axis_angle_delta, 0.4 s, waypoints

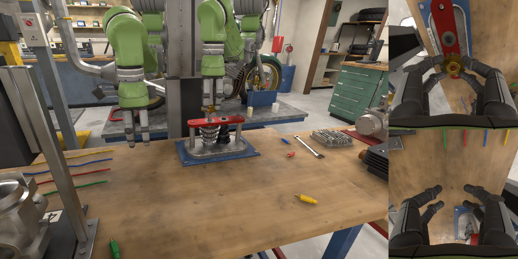R 429 -273 122, 0 0 -100, -100 1 0, 40, tips 19 -28 146, 18 28 147, -18 28 146, -18 -28 147. L 351 -47 168, 1 -1 -100, 97 -23 1, 32, tips 18 23 146, 18 -25 146, -18 -22 146, -18 21 146. Base. Camera 909 -245 363, -87 22 -43, 25 97 0

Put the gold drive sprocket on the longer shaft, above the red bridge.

right position: 0.0 0.0 0.0; thumb: 0.0 0.0 0.0; index: 0.0 0.0 0.0; middle: 0.0 -0.1 0.0; ring: 0.0 0.1 0.0
left position: 0.0 0.0 -0.4; rotation: 0.16 0.81 -0.56 0.9; gripper: 1.8; thumb: 0.0 -2.1 -0.9; index: 0.0 3.1 -1.3; middle: 0.0 2.9 -1.4; ring: 0.0 -2.9 -1.4
base: 0.0 0.0 0.0
